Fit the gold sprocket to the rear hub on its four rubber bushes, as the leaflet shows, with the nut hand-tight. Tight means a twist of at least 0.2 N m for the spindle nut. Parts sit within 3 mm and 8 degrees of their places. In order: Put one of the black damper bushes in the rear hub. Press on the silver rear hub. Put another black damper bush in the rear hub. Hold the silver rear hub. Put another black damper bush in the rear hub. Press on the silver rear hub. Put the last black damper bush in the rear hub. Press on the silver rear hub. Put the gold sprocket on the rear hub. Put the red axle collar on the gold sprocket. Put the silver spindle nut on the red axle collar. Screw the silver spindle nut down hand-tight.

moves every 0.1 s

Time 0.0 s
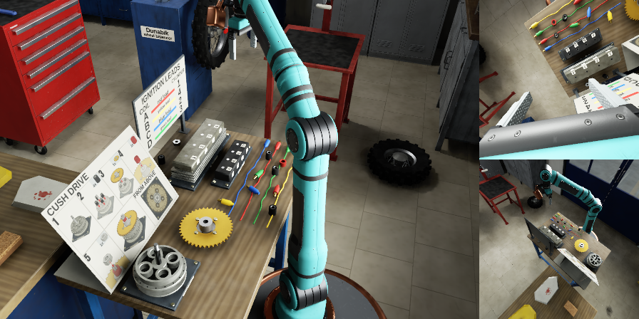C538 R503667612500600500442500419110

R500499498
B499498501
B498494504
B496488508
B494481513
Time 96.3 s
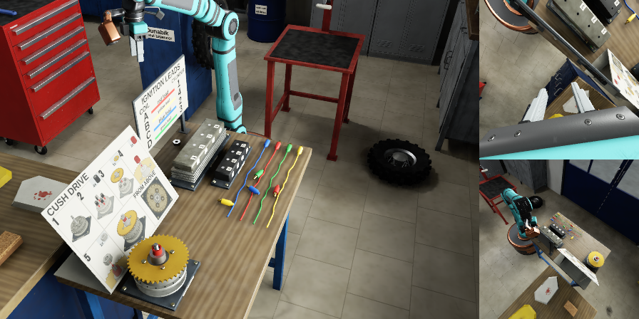C538 R411667601495600496553499415047

B511460510
B510465509
B508469507
B507474506
B505480505
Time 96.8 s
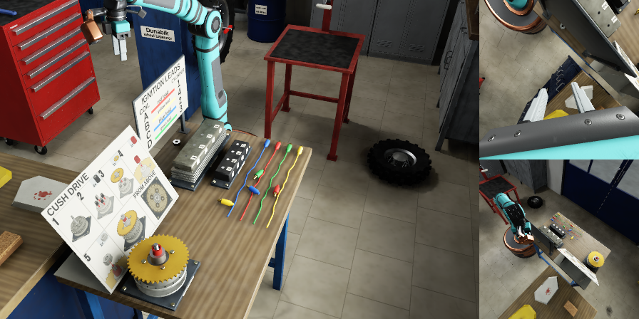C538 R397667604495600496556499417047

B504486504
B502491502
hold
hold
hold
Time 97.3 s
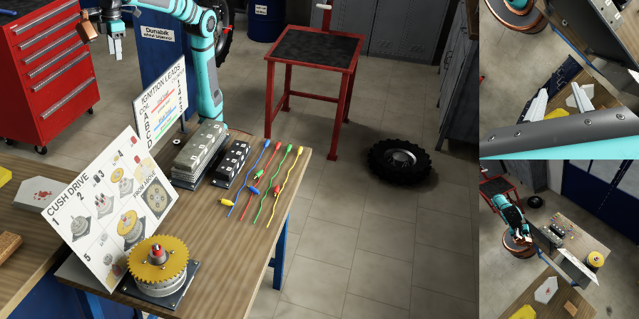C538 R394667604495600496557499418047

hold
hold
R503509503501502498500
R506521504503505495500
R510537506505508491500
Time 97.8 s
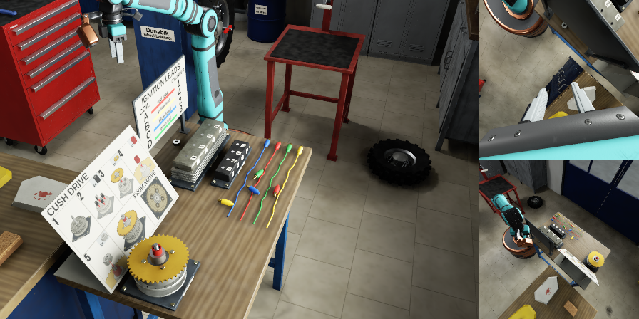C538 R395672605498600498554499416047

R513547507507511488500
R516555508508513486500
R518558508508514484500
R518558508507514483500
R518557507506514483500
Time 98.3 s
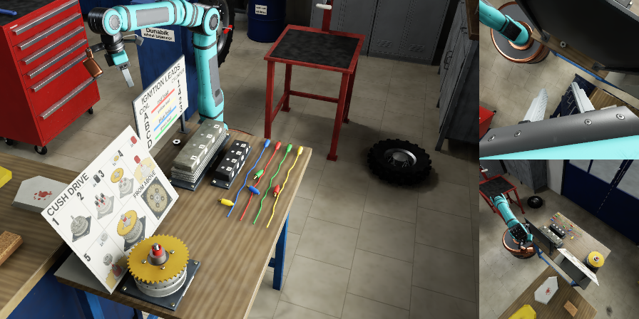C538 R402696608521597508536499407047

R518555506506514483500
R518553505505514482500
R518552505504514482500
R518550505503514481500
R518549504503514481500
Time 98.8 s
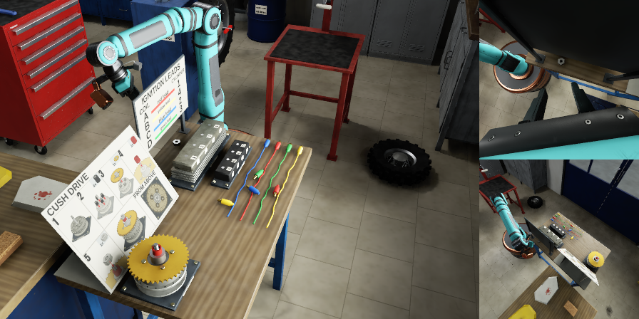C538 R410720610548587507515499401047

R519548503502513481500
R519548503502513481500
R519546503500513481500
R518543503500512482500
R516538503499510484500
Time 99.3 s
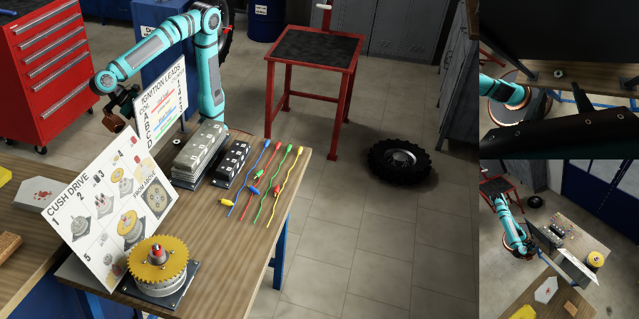C538 R418741611572570497496500400047

R513529502499508487500
R509520502499506491500
R505510502
hold
R501500501
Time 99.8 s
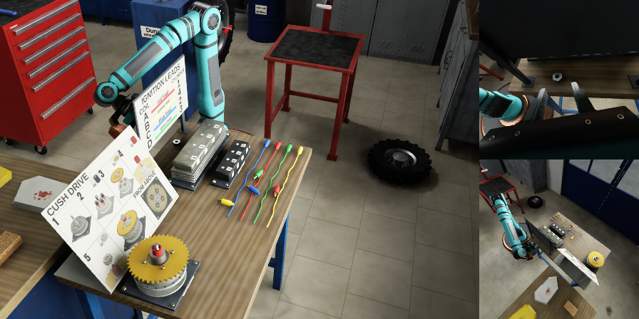C538 R421748611578562492490500401047

R501500500500500500500
hold
hold
hold
R507506501
R514515502500499500500
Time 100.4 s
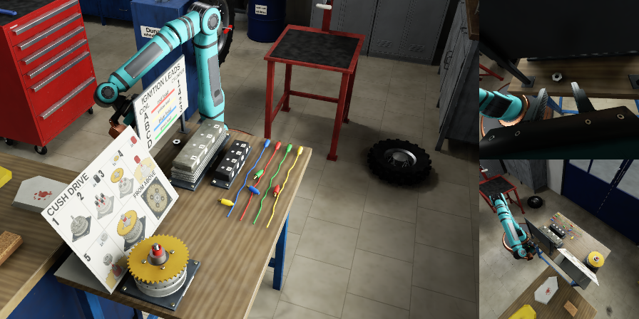C538 R421748611578562492490500401047

R523523502
R529527501
R532525500
R532521500
R527515500
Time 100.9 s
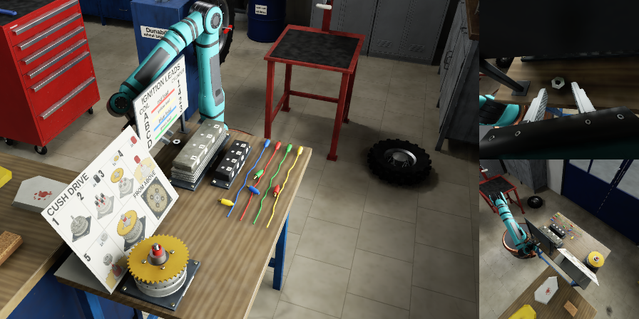C538 R433759611579561493491500400047

R522510499
R513505499
R507501500
hold
hold
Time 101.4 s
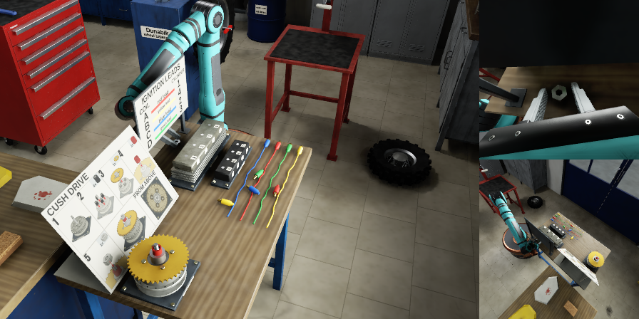C538 R439762611578562493491500400047

hold
R500499501500500500460
R500499501500500500460
R500499501500500500460
R501499500500500500473
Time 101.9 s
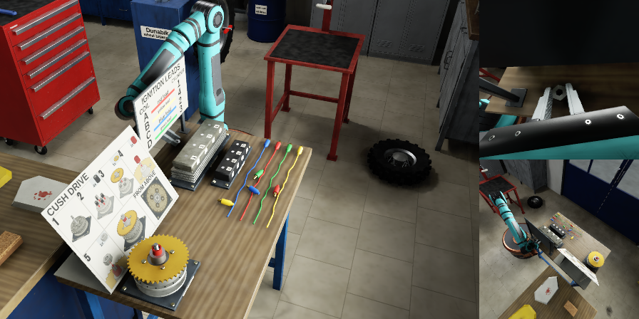C538 R438762611579561493490500400026

hold
hold
R500499501
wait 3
R496494501
R491489502
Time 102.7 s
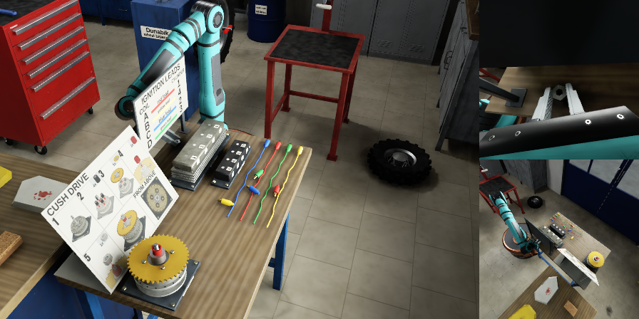C538 R438762611579561493490500400026

R482487503
R475487503
R467487504
R462484504500502500500
R459474504500507500500
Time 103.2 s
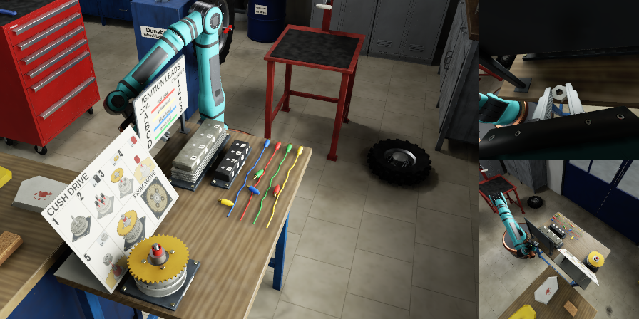C538 R427756612579561492490500401026

R460462503500511500500
R465450501500515500500
R472443500500518500500
R479439499500520500500
R485437499499520500500
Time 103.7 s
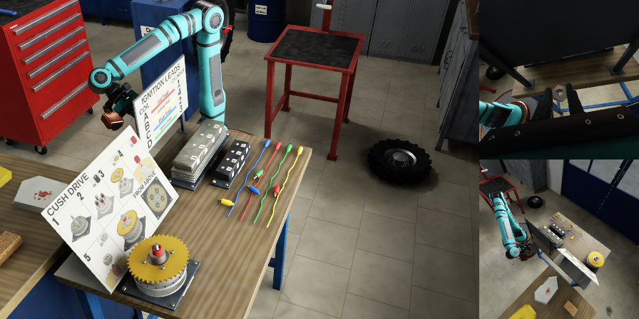C538 R412736612575562475468500405026

R489435498499520500500
R492434497499520500500
R493434497500520500500
R495434497500520500500
R496435498500520500500
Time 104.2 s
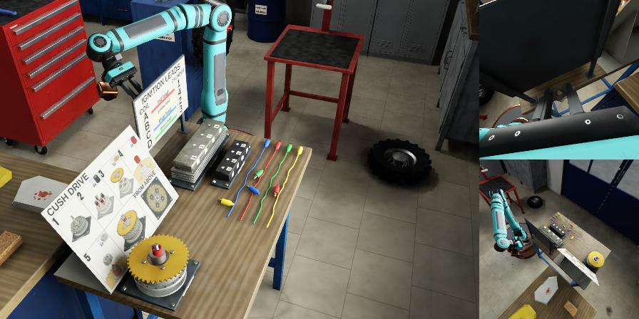C538 R407708611563562454441500419026

R497434498499520500500
R497434498499520500500
R498434498499520500500
R499434498499519499500
R499435498499519499500
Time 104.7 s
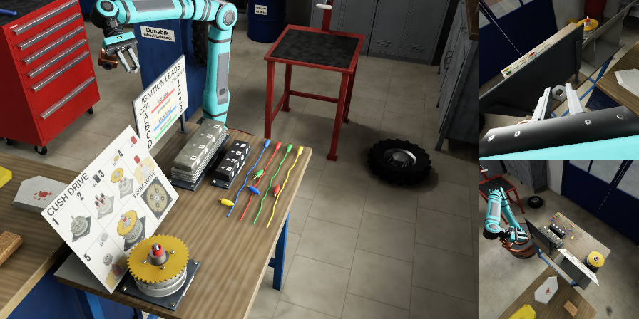C538 R406679610547562437420500440026

R499440498499517500500
R500446499499516500500
R500458500499512500500
R500470500499509500500
R500483500
